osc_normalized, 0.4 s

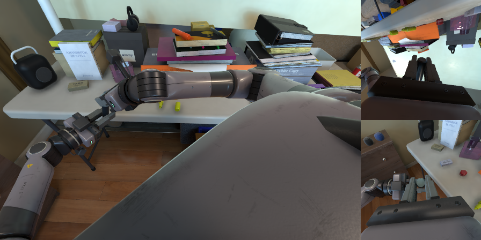R 543 -142 182, 82 31 -48, 35 -94 0, 24. L 577 -139 98, 26 -96 -6, 90 22 37, 22. Camera 117 -54 488, 50 -46 -73, -68 -73 0

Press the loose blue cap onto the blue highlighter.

[0.006, 0.001, -0.014, 0.000, 0.000, 0.000, 0.69, 0.000, 0.000, 0.000, 0.000, 0.000, 0.000, 1.00]
